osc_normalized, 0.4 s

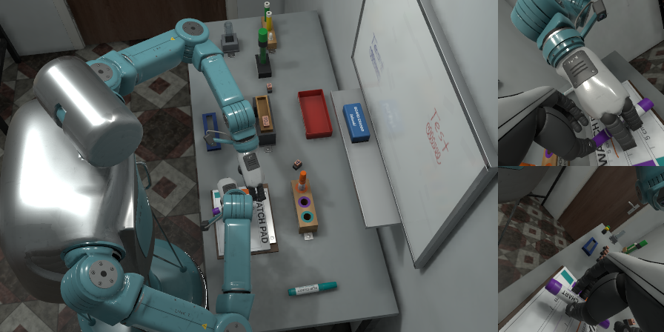R 364 48 63, 5 4 -100, -10 99 4, 14, tips 15 29 125, 21 57 126, 4 60 125. L 425 59 101, -1 -4 -100, -28 96 -3, 23, tips 14 -27 125, 21 -65 125, 3 -65 125. Base. Camera 375 -581 1326, 4 51 -86, 99 -12 -3

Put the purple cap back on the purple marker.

[0.029, 0.023, 0.009, 0.065, -0.387, 0.000, 1.00, 0.000, 0.000, 0.000, 0.000, 0.000, 0.000, 0.000, 0.000, 0.000, 0.017, 0.091, 0.363, -0.023, 0.116, 0.406, 0.46, 0.006, -0.009, -0.006, 0.000, 0.000, 0.000, 0.006, -0.004, 0.000, 0.000, 0.000, 0.000]
